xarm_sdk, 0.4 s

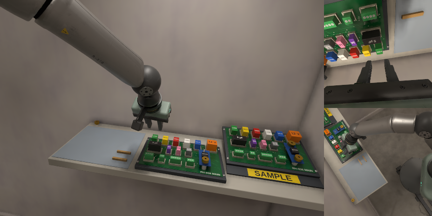R 686 -33 104, 44 35 -83, -59 81 3, 29. Base. Camera 323 -486 401, 61 70 -37, 77 -63 6
arm.set_servo_cartesian([685.9, -33.0, 103.5, 178.1, 34.0, -145.2])
arm.set_gripper_position(220)
base.move(0.0, 0.0, 0.0)

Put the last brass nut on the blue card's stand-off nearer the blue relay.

arm.set_servo_cartesian([654.0, 71.6, 104.1, 178.0, 42.2, -143.6])
